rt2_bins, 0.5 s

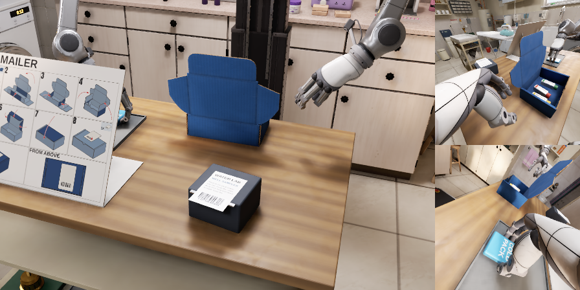R 638 -279 821, 1 1 -100, 2 100 1, 56, tips 12 12 134, 26 84 135, 7 84 135, -11 44 69. L 605 272 942, -25 -43 -87, -86 50 0, 41, tips 14 -22 134, 26 -79 136, 7 -80 135, -10 -44 72. Base. Camera 1654 340 1410, -82 -24 -51, -29 96 1

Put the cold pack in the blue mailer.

0 128 127 164 128 128 128 157 128 130 128 128 126 128 128 126 128 128 129 123 128 128 128 128 128 128 153 128 128 128 128 128 128 128 128 128 128 128 128 128 128 128
